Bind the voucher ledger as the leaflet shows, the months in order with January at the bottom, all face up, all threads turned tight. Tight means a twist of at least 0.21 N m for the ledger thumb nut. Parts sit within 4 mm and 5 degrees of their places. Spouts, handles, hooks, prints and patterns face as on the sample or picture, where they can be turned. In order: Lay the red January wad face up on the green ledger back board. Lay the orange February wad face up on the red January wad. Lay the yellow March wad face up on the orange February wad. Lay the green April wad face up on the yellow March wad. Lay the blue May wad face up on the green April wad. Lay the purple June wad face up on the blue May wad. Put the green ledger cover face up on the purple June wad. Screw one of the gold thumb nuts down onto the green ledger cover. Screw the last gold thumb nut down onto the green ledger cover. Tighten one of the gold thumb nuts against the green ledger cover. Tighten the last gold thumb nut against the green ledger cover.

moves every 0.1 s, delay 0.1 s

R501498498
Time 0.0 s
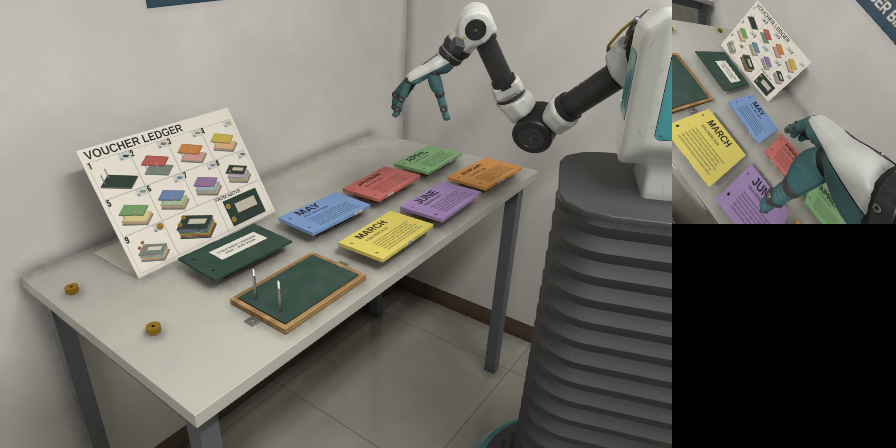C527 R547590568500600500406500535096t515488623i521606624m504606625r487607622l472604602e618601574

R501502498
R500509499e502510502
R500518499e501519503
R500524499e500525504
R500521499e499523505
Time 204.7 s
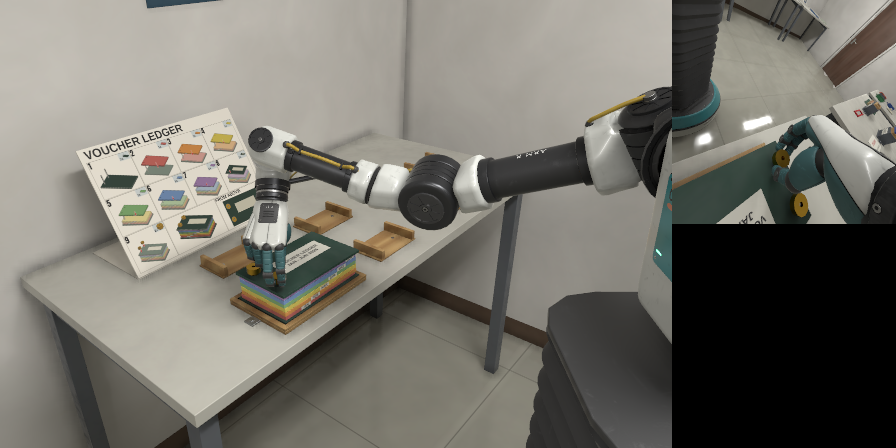C527 R470637471500600500491500400020t515529624i524564625m506565625r489543556l478542551e538590457

hold
hold
R501499499
R501500499
R502500498
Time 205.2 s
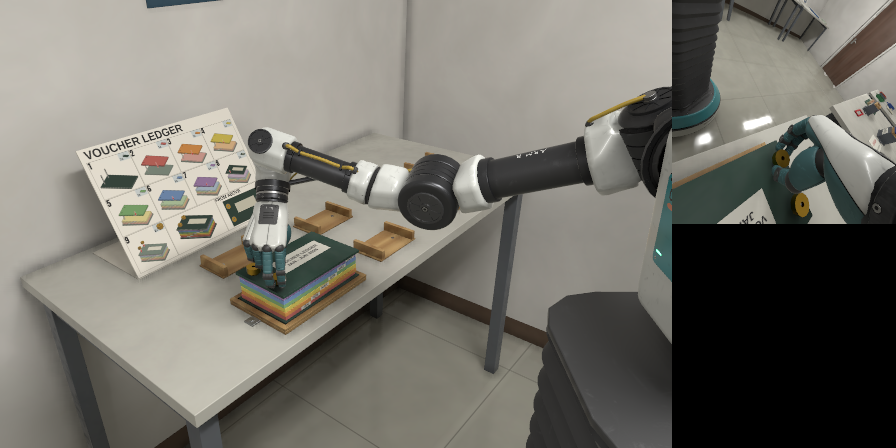C527 R470638471500600500491500400020t515529624i524564625m506565625r489543556l478542551e537590457

R502500498500502500500t500511497
R502500498500512500500t500510497
R502500499500523500500t501512497i499496499
R502500499500528500500t501514496i499495499m500493497
R502500498500533500500t502516496i499494499m500492497
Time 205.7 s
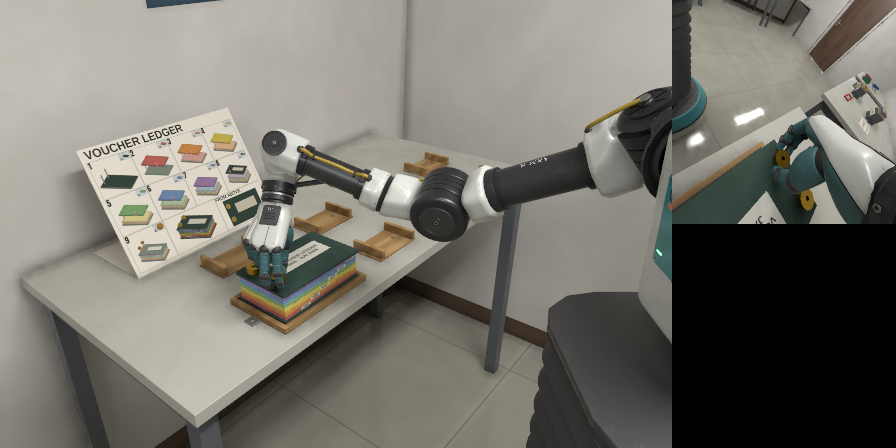C527 R470638471500600500465500406020t514529624i524564625m506564625r489543556l478542551e546600460

R501500498500541500500
R501500498500548500500
R501500498499552500500
R501500498499555500500
R501500498500555500500
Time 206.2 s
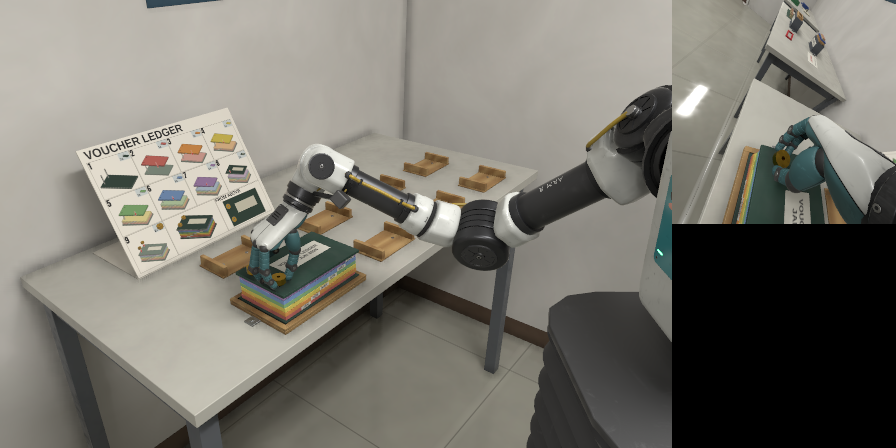C527 R470638471500600500404500473020t514529624i524564625m506564625r489543556l478542551e563616461

R501500498500555500500
R501500498500554500500
R501500498500555500500
R501500499501555499500
R501500499501555499500
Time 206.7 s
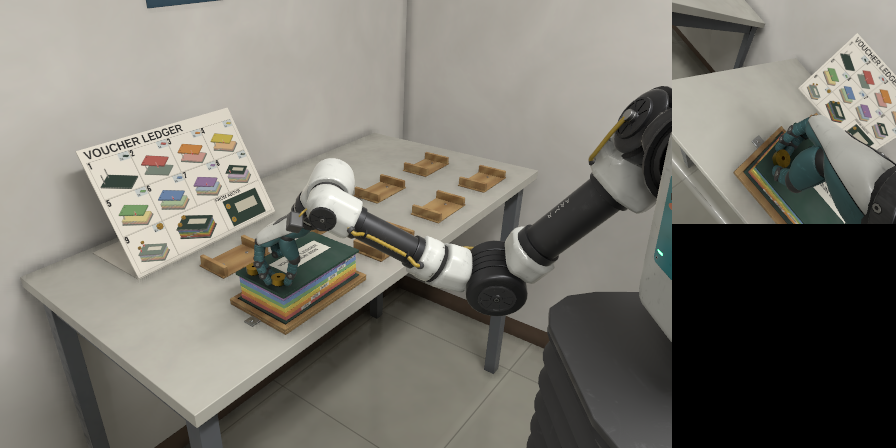C527 R470638471500600499417500556020t514530624i524564625m506564625r489543556l478542551e561624440

R501500499501555499500
R501500499500555499500
R501500499500554499500
R501500499501555499500
R501500499501553499500
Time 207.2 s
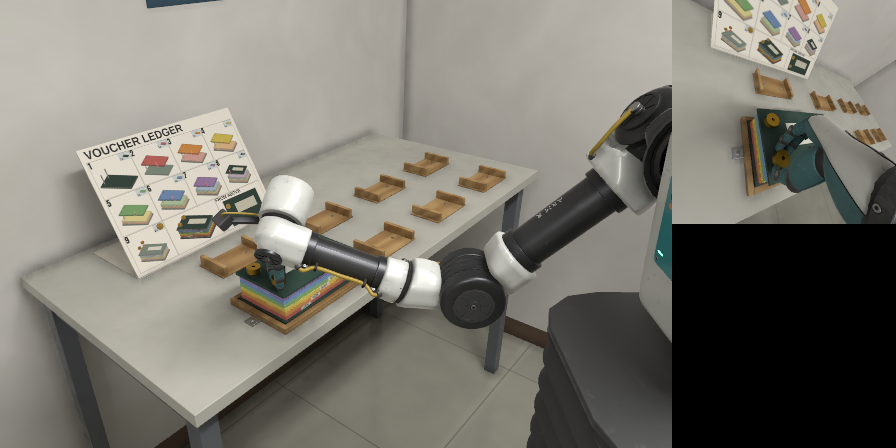C527 R470638471499600499500501600020t514529624i524564625m506564625r489543556l478542551e545614427

R502500499500551499500
R502499499500543499500
R502500499500535499500
R502500499500530499500
R502499498500524500500
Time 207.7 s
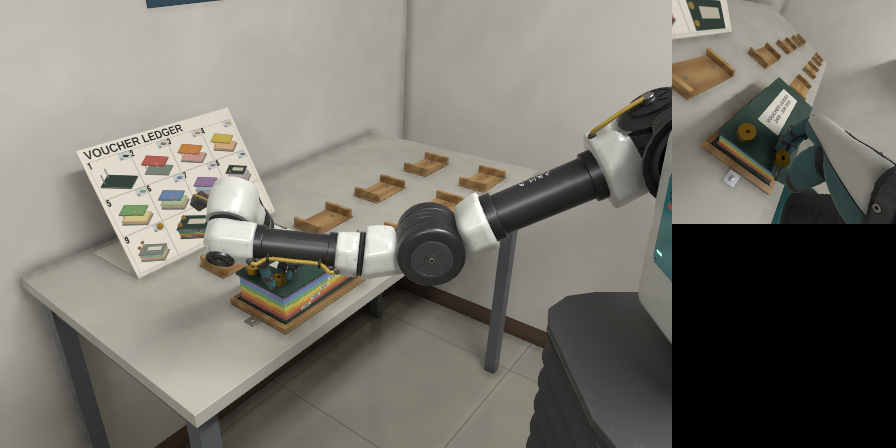C527 R470638471500600500566500575020t514530624i524564625m506564625r489543556l478542551e530593428

R502499498500513500500
hold
hold
R502499499500498500500t502512496i499495498m500493497
R502499499500495500500t501505499i500498499m500497499
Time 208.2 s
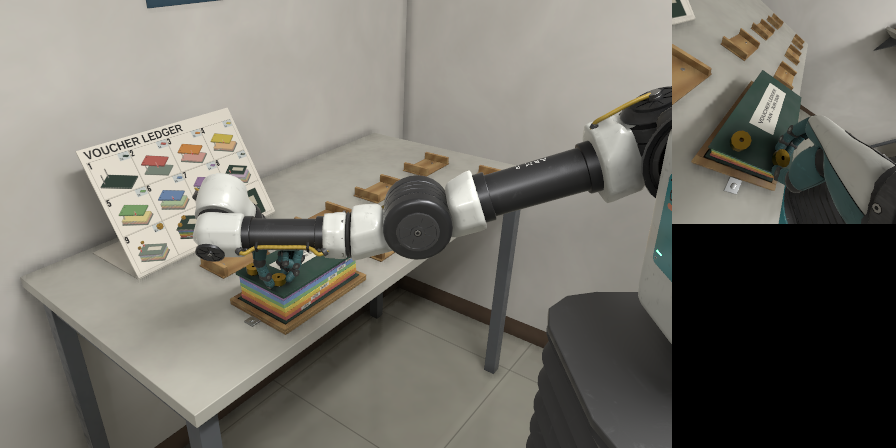C527 R470638471500600500574500567020t515529624i524564625m506564625r489543556l478542551e527588429

R502498499499485500500t500499500i500501500m500501500
R501498499499475500500t499497500i500503500m500503500
R501498499500470500500t499496500i500504500m500505500
R501498499501463501500
R501497499501455501500i500503500m500502500r500500501l500500501
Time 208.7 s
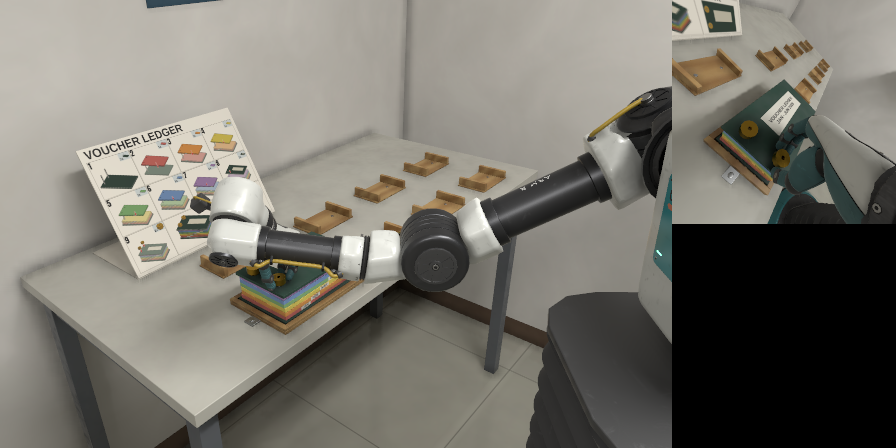C527 R470638471500600499531501595029t515525624i524569625m506569625r489543556l478542551e536604427

R502498499500450500500r500499504l500499504
R502498499500448500500r501497505l500499503
R502498499500447501500i499500500m501500500r500498506l501498505
R501498499501446501500r500500504l500500503
R501498499501446501500r500500504l500500503
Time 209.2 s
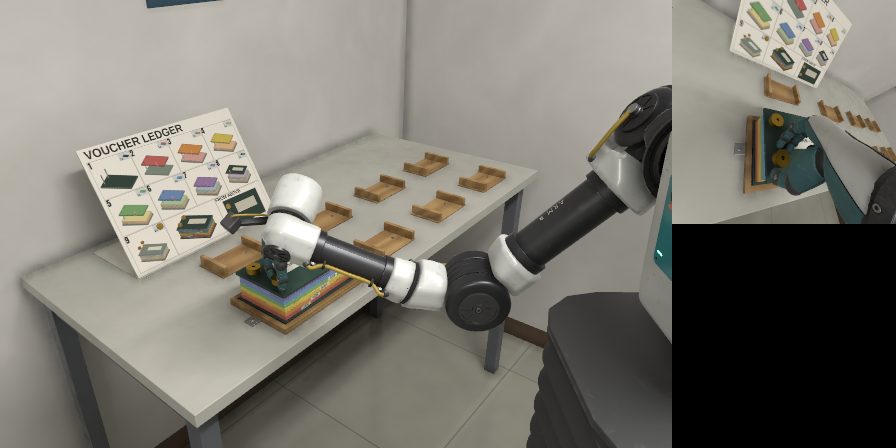C527 R470638471500600499448501586030t515525624i524570625m506569625r490540562l478540556e554622431

R501498499500447500500r500500502l500500502
R501498499500446500500r500500502
R501498499499447501500r500500502
R501498499499446501500l501500501
R501498499499447500500
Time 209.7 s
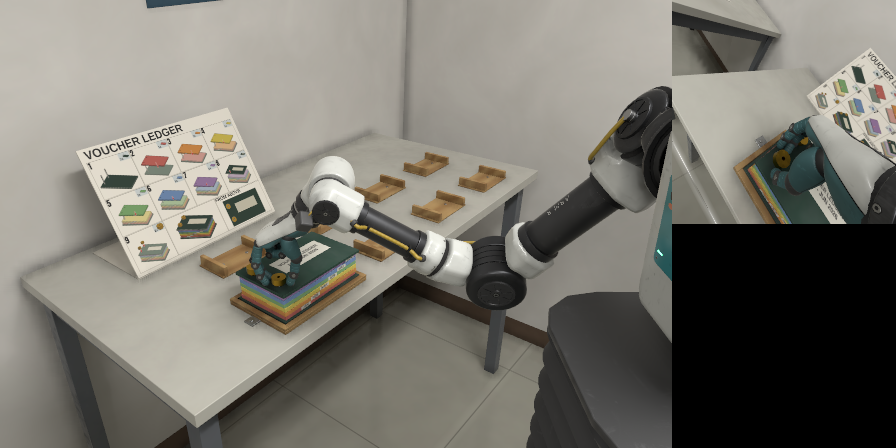C527 R470638471500600500400500506030t515525624i523570625m507569625r490540566l478540558e565622452

R501498499499447500500
R501497500499447500500l500499501
R501497500499448500500
R501497500499448500500
R501497499499452501500
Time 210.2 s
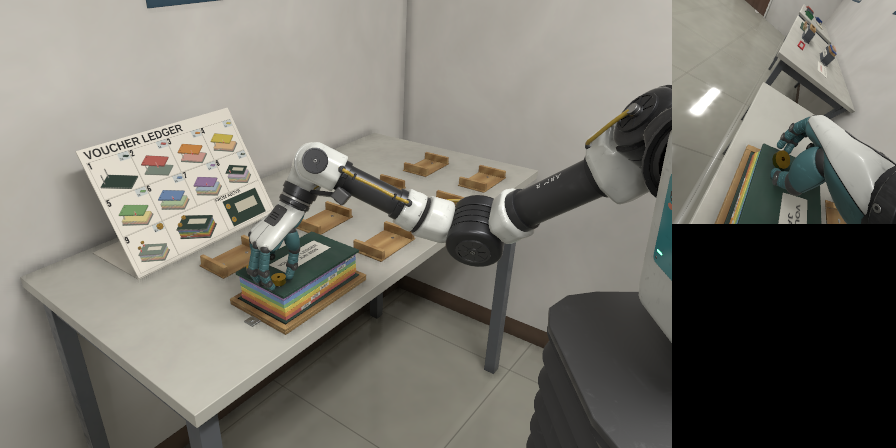C527 R470638471501600500437500423030t515525624i523570625m507569625r490540566l478539560e554608462

R501497499500461501500
R501498499500468500500
R502498499500471500500
R502497498500480500500
R502497498501491500500
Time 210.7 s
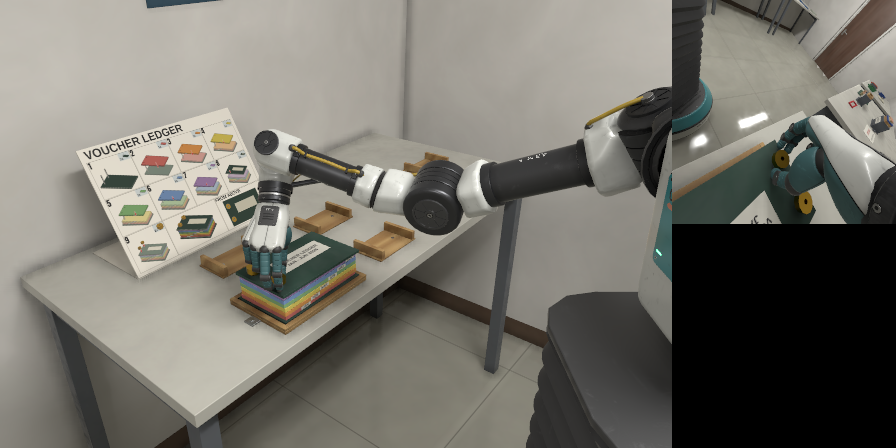C527 R470638471500600499489499401030t515524624i523570625m507569625r490540566l478539560e538590457

R502498499501498500500
hold
hold
Rt500505500i500496500m500496500
R502499499500501500500
R502499499500502500500i500495500m500496500
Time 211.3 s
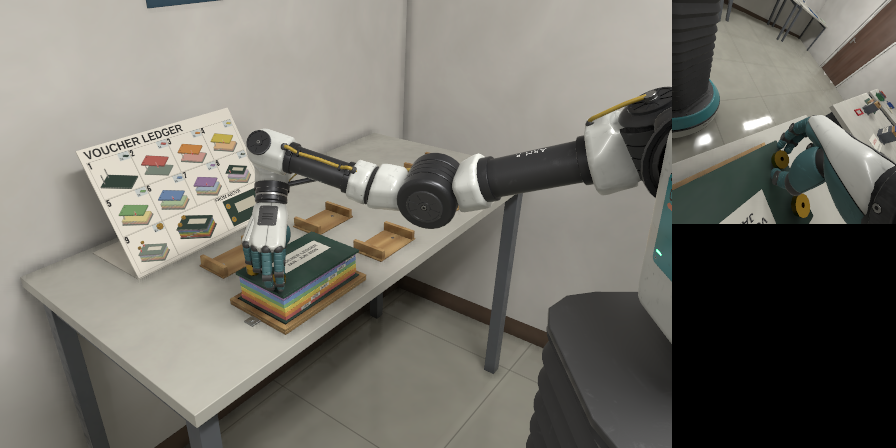C527 R470638471500600499490499401027t515526624i523568625m507568625r490540566l478539560e537589457

R502499499500504500500t500499500i500495500m500496500
R502499499500514500500i500495500m500495500
R502499499500524500500t501505499i500499500m500499500
R502499500500530500500t501513497i500498499m499499499r500500498l501501498
R502498500500535500500t502517496i499495498m499495497r500500497
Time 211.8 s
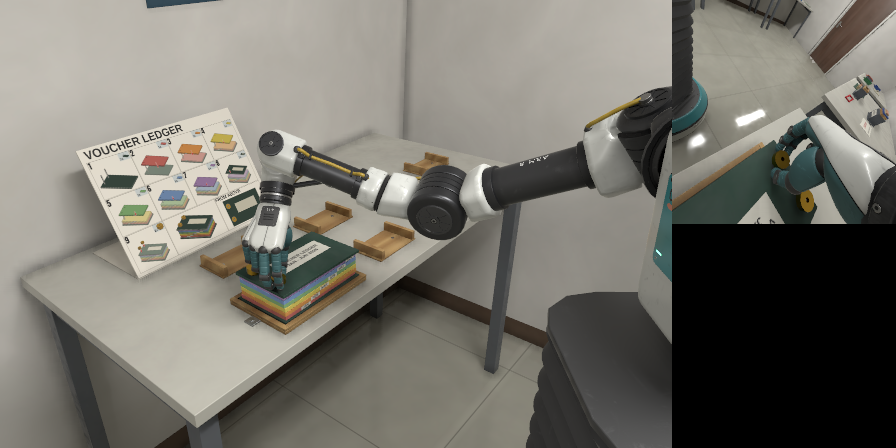C527 R470639471500600499466500406023t514526624i524564626m507564625r490540566l478539560e547601460

R501498499500543500500i499493498m499493497l501500497
R501498498500549500500t502514496i498491497m500491496r500500497l501500497
R501498498500552500500m500491497r500500497
R501498498500553500500r500500497l500500498
R500498498500554500500m500492497r500500497l500500498
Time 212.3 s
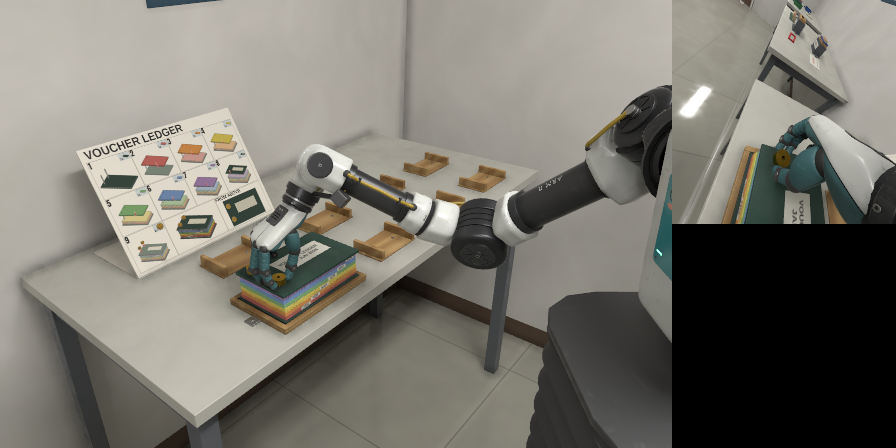C527 R470639471500600499408500461020t514529624i523564625m506564625r490540562l479540555e564617460

R500498499500553500500
R501498499501553500500t502515496i499492498r500501497l500501498
R501498499501554499500
R501498499500554499500
R501498499500554499500r500501498l500501498
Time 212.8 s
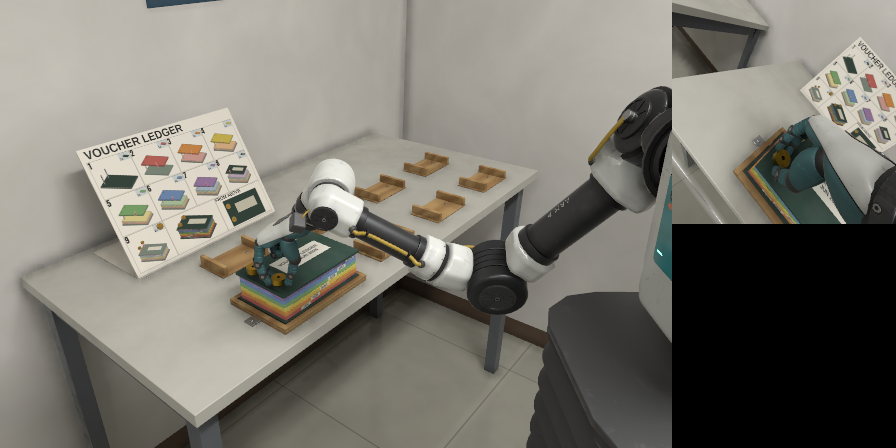C527 R470639471499600499415500553020t514529624i524564625m506564625r490541558l479540553e560624439

R501498499501554498500
R501498499501553498500
R501498499501553499500r499502499
R501498499500553500500
R501498499500552500500
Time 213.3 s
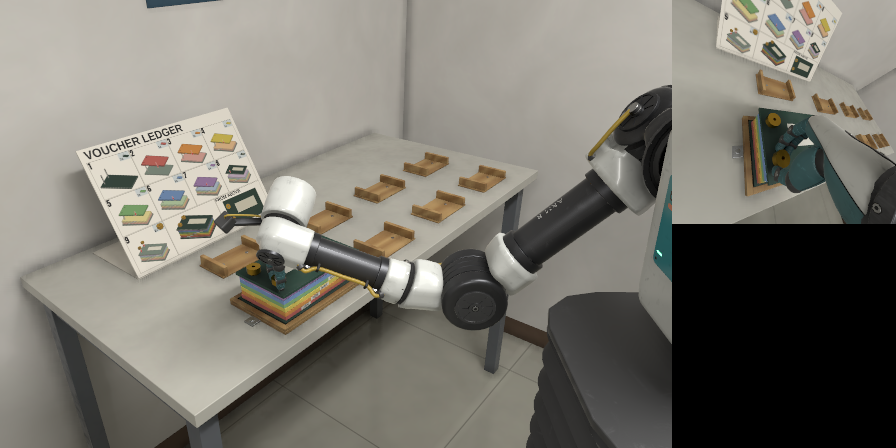C527 R470639471500600499504501600020t514529624i524564625m506564625r490543556l478541551e544613427

R501497499500548499500
R501497499500540499500
R501498499500532500500
R502498499500529500500
R502497499500522500500
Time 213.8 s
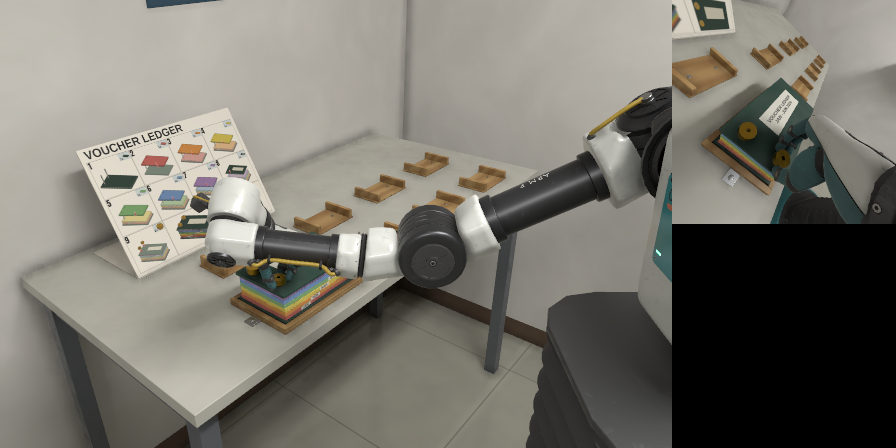C527 R470639471500600499564500577020t514529624i524563625m506564625r490543556l478541551e529592428

hold
hold
hold
hold
hold
R502497499
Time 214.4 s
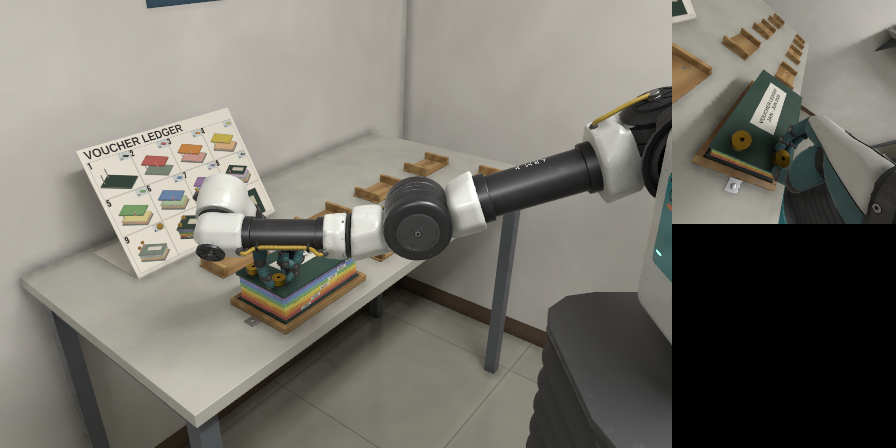C527 R470639471500600499574500567020t514529624i524563625m506564625r490543556l478541551e527588429

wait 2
Rt502511497i499494498m500495498
R502497499500496500500t501503500i500498500m500498500
R502497499500486500500t500499500i500501500m500501500
R502496499500475501500t500497500i500504500m500503500
R502497499500470501500t499496500i500504500m500504500
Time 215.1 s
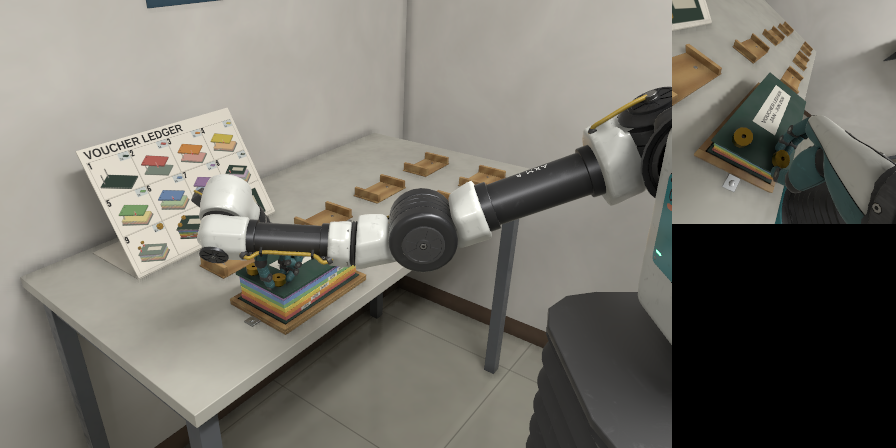C527 R470638471500600499560501580024t515526625i524565625m506566625r490543556l478541551e532597428

R501498499501464500500i500503500
R501499499501456500500i500502500
R501499499500450500500r500499502l501498503
R501498499500448500500t501500500r500498506l501498505
R501497499500447501500m500501500r500499504l500499504
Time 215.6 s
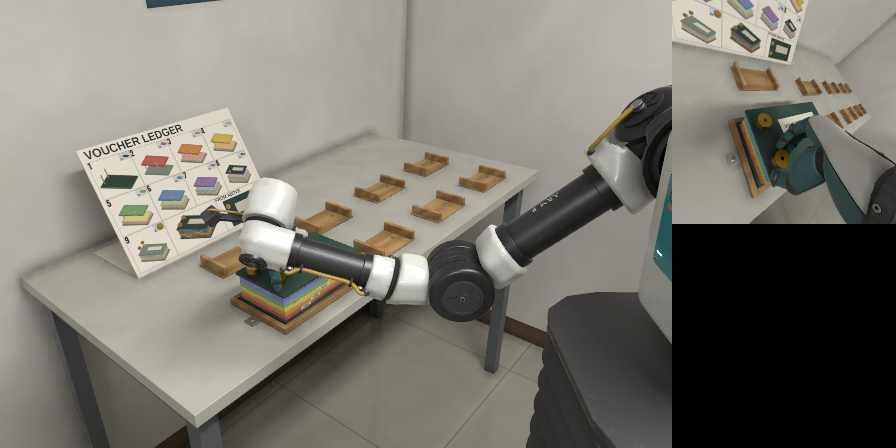C527 R470638471501600499485501599030t514524625i524569625m506569625r490542558l479540553e547616428

R502498499500447501500r500499506l500499502
R501498499500447501500r500499505l500500502
R501498499500447501500
R501498499500446501500
R501498499500447500500r500500501l501500502
